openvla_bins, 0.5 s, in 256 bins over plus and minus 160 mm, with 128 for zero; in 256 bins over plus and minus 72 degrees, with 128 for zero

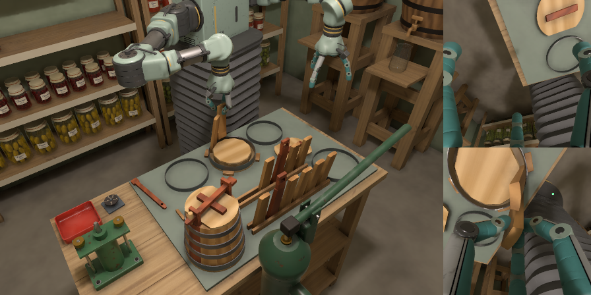R -3 -140 1191, 1 73 68, -59 -55 59, 9, tips 0 -17 146, 8 6 144, -8 6 143. L 365 -257 1174, 4 76 65, -69 49 -53, 142, tips 0 82 147, 71 -41 147, -71 -41 147. Base. Camera 856, -4 -76 -65

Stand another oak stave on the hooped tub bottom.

125 140 136 125 128 130 0 128 128 128 128 128 128 128 128 128 128 128 128 128 128 128 255 128 128 128 128 128 128 128 128 128 128 128 128
